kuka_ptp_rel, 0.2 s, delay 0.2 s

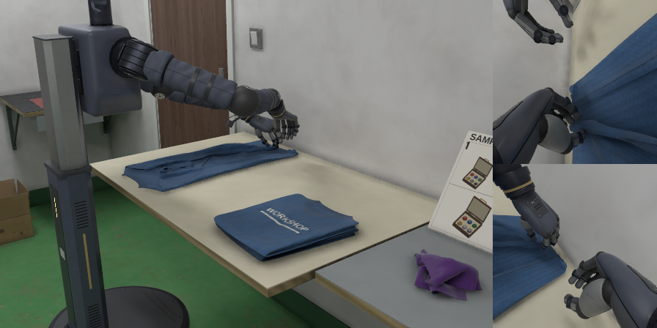R joints 61 42 -77 83 51 -39 26, 656 -180 908, 13 5 -99, 90 41 14, 18, tips 15 30 124, 21 63 125, 4 63 125, -13 64 122, -27 65 109. L joints 56 -1 -57 31 75 -31 -69, 722 -21 830, 41 0 -91, -33 93 -15, 17, tips 15 -31 124, 21 -63 125, 4 -63 125, -13 -62 122, -28 -65 110. Torso joints 764. Base. Camera -626 -1734 1489, 55 77 -32, 81 -59 -2

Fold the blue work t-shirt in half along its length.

R: GRIP(18.0)
L: PTP_REL {A1 0.13, A2 1.54, A3 -0.78, A4 3.44, A5 -2.03, A6 -0.96, A7 3.78}
L: GRIP(16.3)
